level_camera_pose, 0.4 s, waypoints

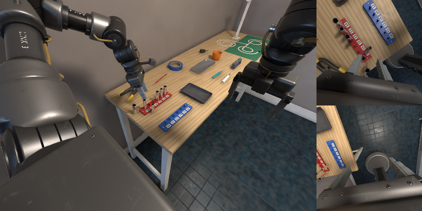R 279 306 304, 0 100 0, 72 0 -70, 110. L -65 436 516, 29 96 -3, -3 -2 -100, 44. Camera 572, 0 71 70, 100 0 0
R570576326500600500572500430110 L484609379529596497497498400044

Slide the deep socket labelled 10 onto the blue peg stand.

L492628378534594494483500401044
